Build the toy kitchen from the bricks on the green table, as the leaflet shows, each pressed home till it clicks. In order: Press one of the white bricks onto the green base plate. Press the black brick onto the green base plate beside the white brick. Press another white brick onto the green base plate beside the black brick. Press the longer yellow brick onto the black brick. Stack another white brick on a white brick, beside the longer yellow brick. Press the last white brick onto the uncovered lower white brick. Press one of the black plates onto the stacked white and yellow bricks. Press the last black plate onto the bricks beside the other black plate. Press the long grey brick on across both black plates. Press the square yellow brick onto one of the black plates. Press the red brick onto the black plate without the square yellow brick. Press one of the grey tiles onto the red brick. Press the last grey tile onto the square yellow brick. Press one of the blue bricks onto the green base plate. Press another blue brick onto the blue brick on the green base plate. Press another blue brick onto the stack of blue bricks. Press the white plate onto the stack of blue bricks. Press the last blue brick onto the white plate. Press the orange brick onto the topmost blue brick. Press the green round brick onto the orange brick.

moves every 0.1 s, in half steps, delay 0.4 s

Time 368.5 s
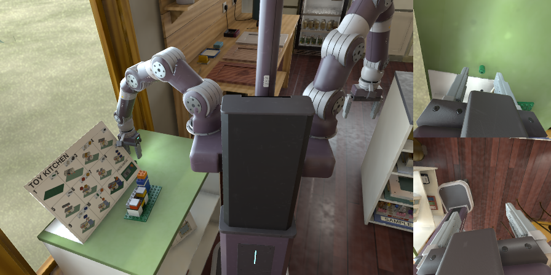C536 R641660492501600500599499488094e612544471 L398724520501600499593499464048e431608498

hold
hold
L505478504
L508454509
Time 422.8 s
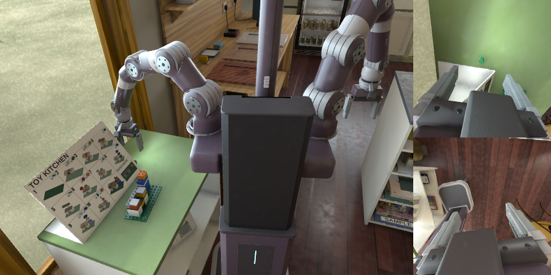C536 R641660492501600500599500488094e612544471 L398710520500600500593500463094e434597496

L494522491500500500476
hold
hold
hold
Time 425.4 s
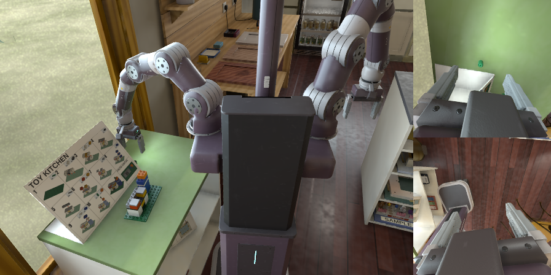C536 R641660492500600500599500488094e612544471 L399717521501600500593499464091e432605498

hold
hold
hold
hold
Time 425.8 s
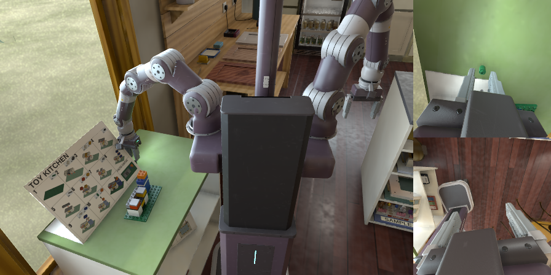C536 R641660492501600500599499488094e612544471 L397725519501600500593499464030e430611497

L508478503499500502500
L513454510
L513432510e522448497
Re500498500 L508424503500500500540e520442493
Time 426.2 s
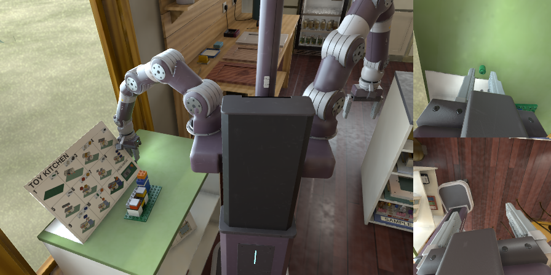C536 R641660492501600500599499488094e612544471 L397725519500600500593500464030e430611497

L496438495500500500540
L488464486501500498540
L488484489501500498524
hold
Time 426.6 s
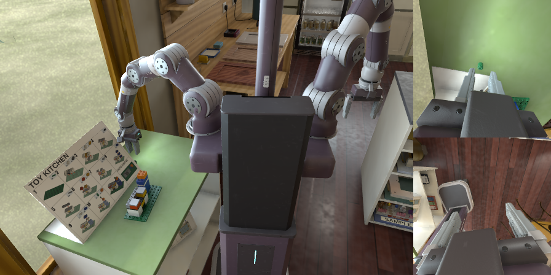C536 R641660492501600500599499488094e612544471 L399712521499600500593501464042e434599497

hold
hold
L501498498
hold
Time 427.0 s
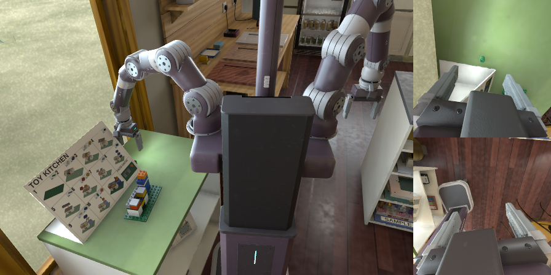C536 R641660492501600500599499488094e612544471 L397708519500600501593501464094e434596495

hold
L509512504498500499500
L516528509
L508552506
L497572500500500500460
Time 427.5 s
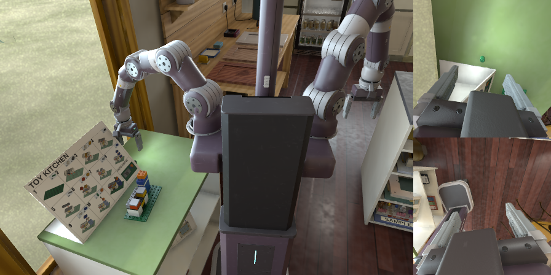C536 R641660492501600500599499488094e612544471 L397708519500600500593500464094e434596495

L490566493500500500460
L491544488502498501460
L494520491502498501475
L498504496
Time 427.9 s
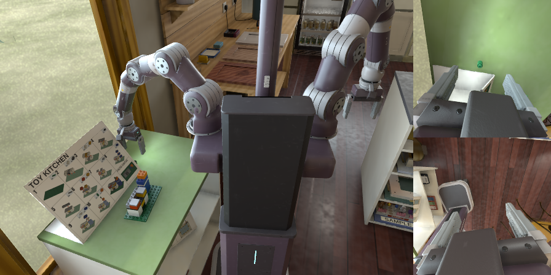C536 R641660492500600500599500488094e612544471 L399719521501600499593499464085e432606498

hold
hold
hold
hold
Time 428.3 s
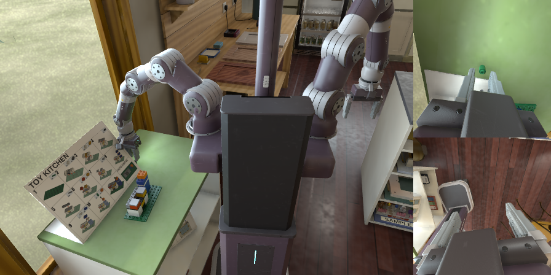C536 R641660492501600500599499488094e612544471 L397725519501600500593499465030e431611497

L505478504
L510454510500500503500
L508432509
L505422504500502500540
L498440493500500497540
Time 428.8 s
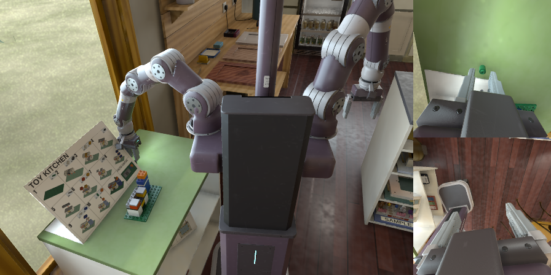C536 R641660492501600500599499488094e612544471 L397725520501600499593499465030e431611497

L492466487500500497540
L493484490498500499528
L496494495500500500500
hold
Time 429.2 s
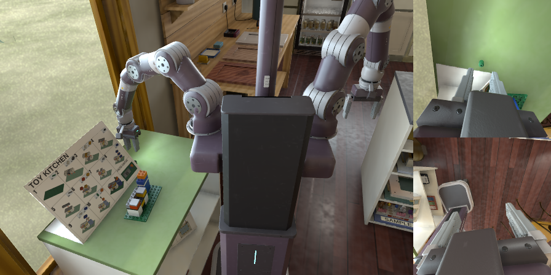C536 R641660492501600500599500488094e612544471 L398709521500600500593500464066e434597497

hold
hold
hold
L507512508
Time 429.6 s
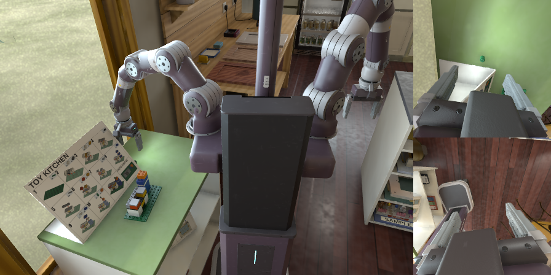C536 R641660492501600500599499488094e612544471 L397708519500600500593500464094e434596496

L511528516
L507554510
L500574500500500500460
L496566489500500500460
L492544484500500500460
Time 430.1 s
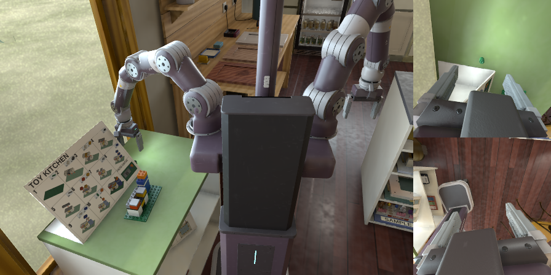C536 R641660492501600500599500488094e612544471 L398710521500600500593500464094e434597496

L495520486502500501475
hold
hold
hold
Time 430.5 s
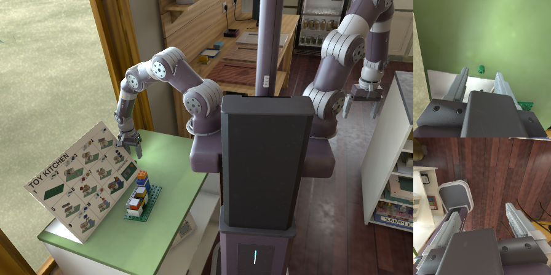C536 R641660492501600500599499488094e612544471 L398724520501600499593499464045e431610498

hold
hold
L505478506
L510454513
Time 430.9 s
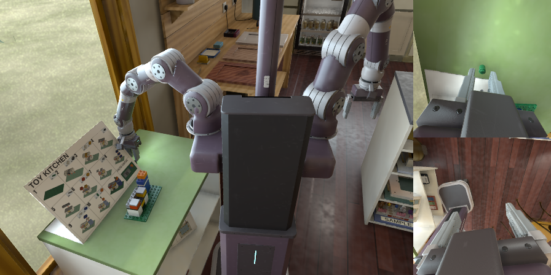C536 R641660492501600500599500488094e612544471 L397725519500600500593500464030e431611497

L511434508
L506424499500500500540
L497440490498502499540
L491464486498502499540
L492484491501500498531
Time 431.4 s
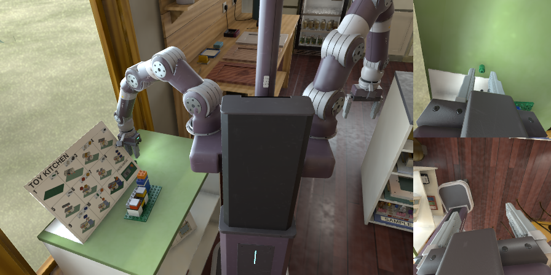C536 R641660492501600500599499488094e612544471 L398721521500600500593500464030e432606498

hold
L500498497
hold
hold
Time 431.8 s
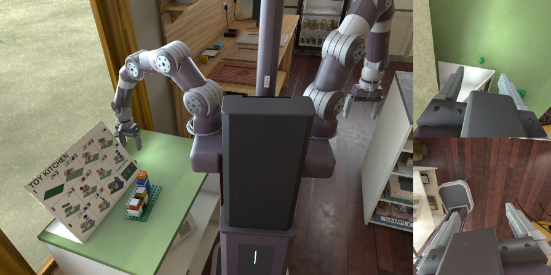C536 R641660492501600500599500488094e612544471 L398708520500600500593500464087e434596496

hold
L506510509499500502500
L510528517
L504554511
L496572499500500500460
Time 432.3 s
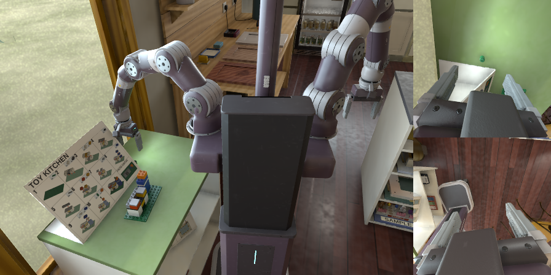C536 R641660492501600500599499488094e612544471 L397708519500600500593500464094e433596496

L494566488500500500460
L495544484502500501460
L498520489502500501472
L502506494
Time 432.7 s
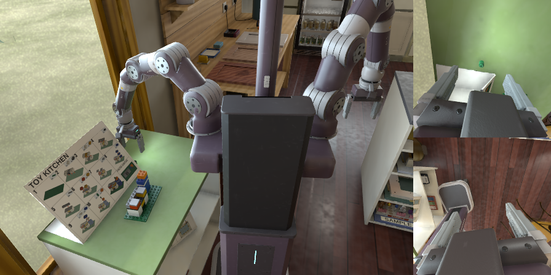C536 R641660492500600500599500488094e612544471 L398717522500600499593499464094e432606498

hold
hold
hold
hold
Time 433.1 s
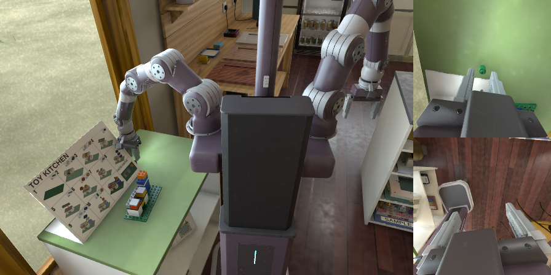C536 R641660492501600500599499488094e612544471 L397725519500600499593499464030e431611498

L506478505
L513454510
L511432508e522446497
Re500498500 L508424503500500500540e520440493
L496438495500500500540
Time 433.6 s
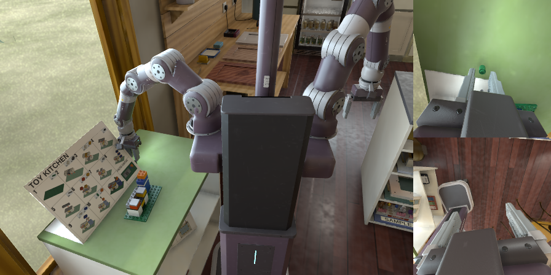C536 R641660492501600500599499488094e612544471 L398725519500600499593499464030e431609498

L488464486498500499540
L488484489498500499531
hold
hold
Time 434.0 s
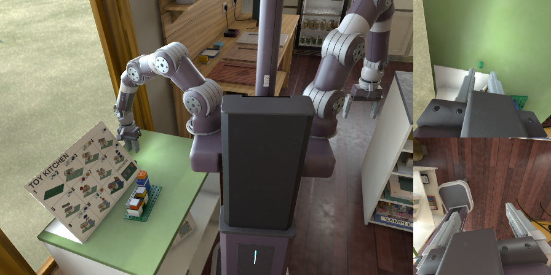C536 R641660492500600500599500488094e612544471 L399711521499600500593501464048e435597497

L501498498
hold
hold
L507512508503500500500
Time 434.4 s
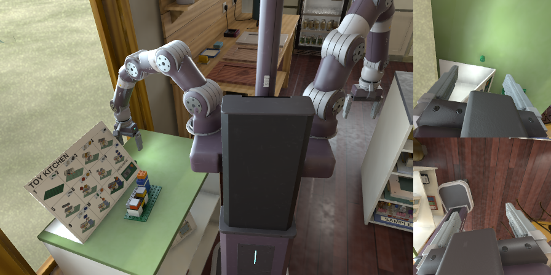C536 R641660492501600500599499488094e612544471 L397708520500600499593500464094e434596496

L511530516
L507554510
L500572500500500500460
L494564491500500500460
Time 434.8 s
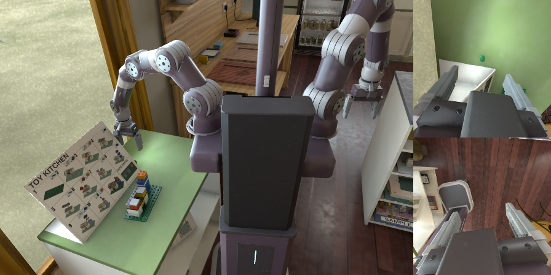C536 R641660492501600500599500488094e612544471 L398709520500600500593500464094e434597496

L492544484502500501460
L495520486502500501476
hold
hold
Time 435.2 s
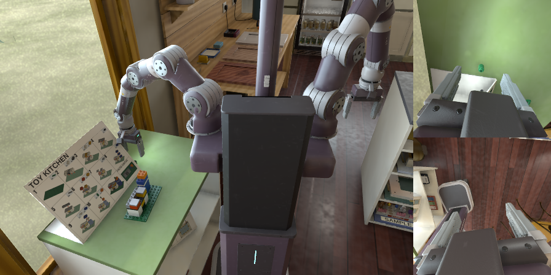C536 R641660492500600500599500488094e612544471 L398721521501600499593499464067e432606498

hold
hold
hold
L506478505
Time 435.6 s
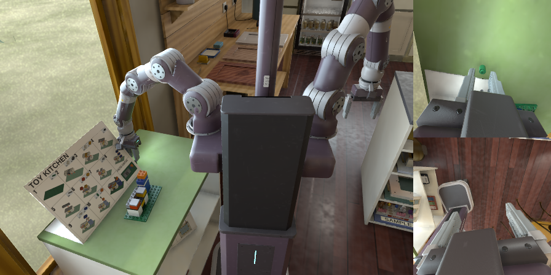C536 R641660492501600500599500488094e612544471 L397725519500600500593500464030e431611497

L512454507
L512432504
L507424498500500500540
L496440495500500500540
L489464492498500499540
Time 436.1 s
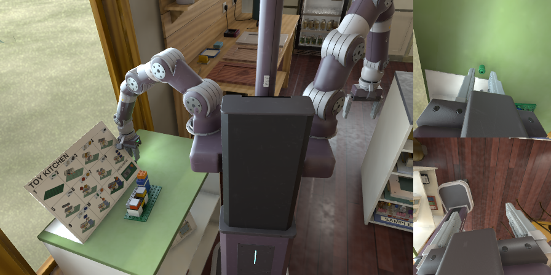C536 R641660492501600500599499488094e612544471 L398724520500600500593500464030e432609497

L490484493500500497524
hold
L498498499500500500500
hold
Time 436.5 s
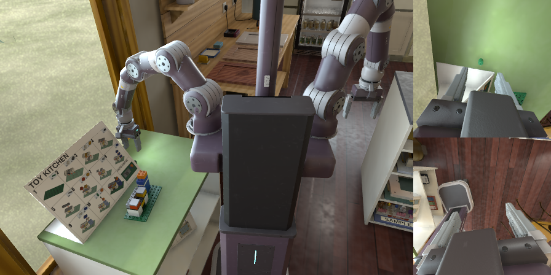C536 R641660492500600500599500488094e612544471 L398709520500600500593500464082e434596496

L501498498
hold
hold
L507512508
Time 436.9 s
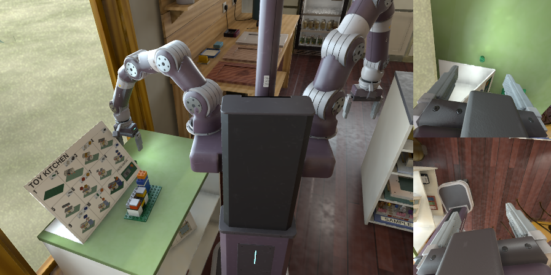C536 R641660492501600500599499488094e612544471 L397708519500600500593500464094e434596496

L511528516
L507554510
L500574500500500500460
L494566491502500501460
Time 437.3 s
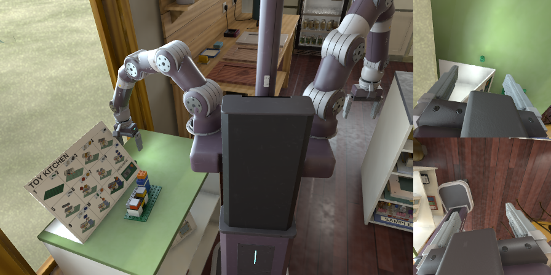C536 R641660492501600500599499488094e612544471 L398709520500600500593500464094e434597496

L492542484502500501460
L497520488499500502476
hold
L501498498502500501500
